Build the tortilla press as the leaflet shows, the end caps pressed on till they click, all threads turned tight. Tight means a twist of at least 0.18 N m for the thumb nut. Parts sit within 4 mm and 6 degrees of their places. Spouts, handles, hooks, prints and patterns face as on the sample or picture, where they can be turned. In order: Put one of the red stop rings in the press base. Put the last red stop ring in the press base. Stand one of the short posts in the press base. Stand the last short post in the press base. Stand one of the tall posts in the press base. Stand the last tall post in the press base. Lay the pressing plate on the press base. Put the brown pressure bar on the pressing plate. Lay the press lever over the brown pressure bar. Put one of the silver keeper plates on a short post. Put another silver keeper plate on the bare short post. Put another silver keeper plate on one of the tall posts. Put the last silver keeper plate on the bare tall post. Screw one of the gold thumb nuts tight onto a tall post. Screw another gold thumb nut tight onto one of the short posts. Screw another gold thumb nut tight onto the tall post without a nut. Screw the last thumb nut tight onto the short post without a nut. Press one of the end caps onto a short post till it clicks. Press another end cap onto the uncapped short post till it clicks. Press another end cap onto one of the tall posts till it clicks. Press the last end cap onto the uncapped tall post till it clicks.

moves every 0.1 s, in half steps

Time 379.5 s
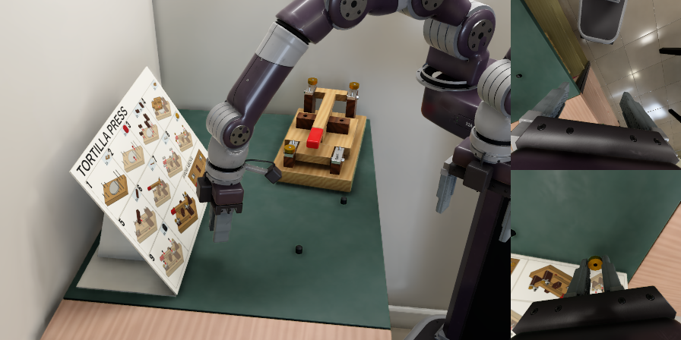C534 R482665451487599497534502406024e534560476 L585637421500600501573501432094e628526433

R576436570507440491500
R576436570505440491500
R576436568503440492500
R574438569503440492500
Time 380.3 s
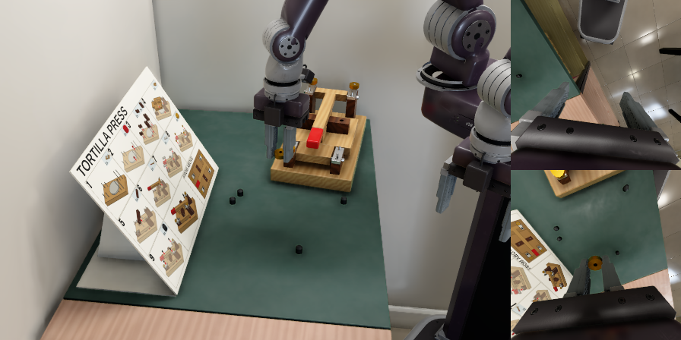C534 R512640480498600495593500464024e554529495 L585637421500600501573501432094e628526433

R574438567497440494500
R574438567495440495500
R574440569493438495500
R574454567492440497500
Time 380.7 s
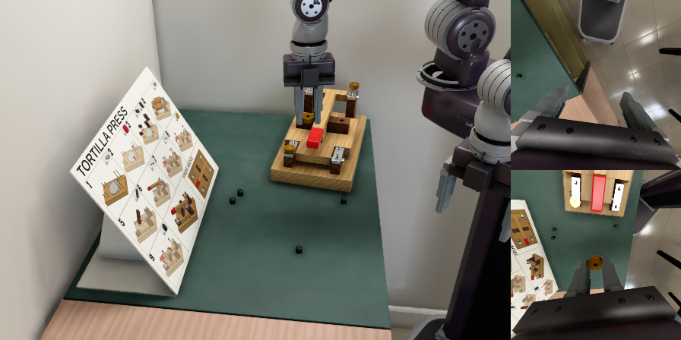C534 R525629492503600493600497501024e569519504 L585637421500600501573501432094e628526433

R573472565492442499500
R571498565492442501500
R567516562494444501500
R551520546496458501500
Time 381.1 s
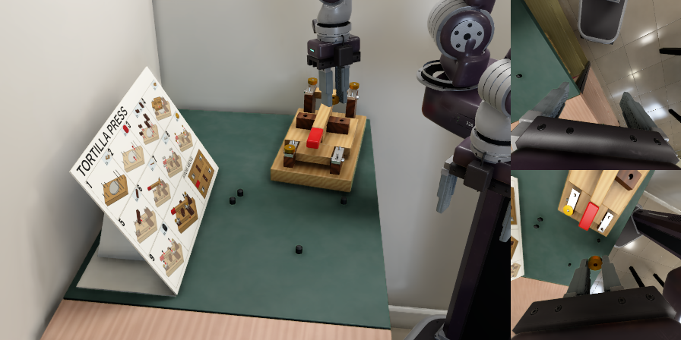C534 R541627507507599488589500546024e579516510 L585637421500600501573501432094e628526433

R532514530498474500500
R516506514500486500500
R509500505
hold
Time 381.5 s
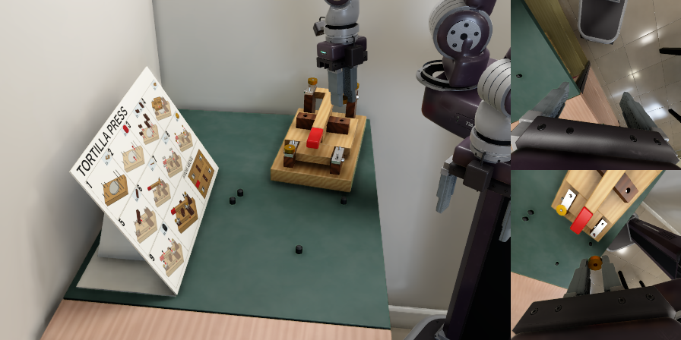C534 R545629511508599488582500557024e580516511 L585637421500600501573501432094e628526433

hold
R502500500
R502508500e500508500 L502508500e500508500
R502522500e500522500 L502522500e500522500
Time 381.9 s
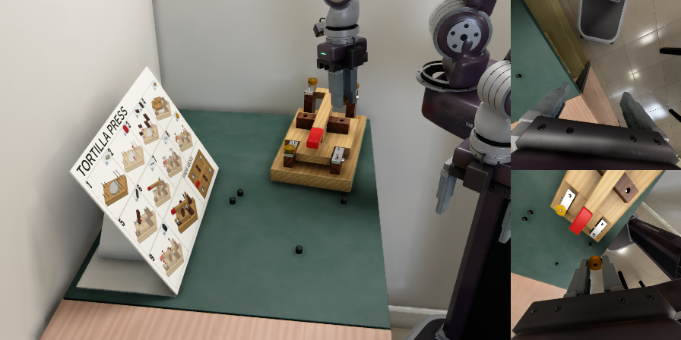C534 R545630511508599488582500557024e580517511 L585639421500600501573501432094e628527433

R502536500e500538500 L502538500e500538500
R502548500e496546501 L502548500e498546498
R502554500e492548501 L502554500e494550499
R502548500e496546501 L502550500e498548498
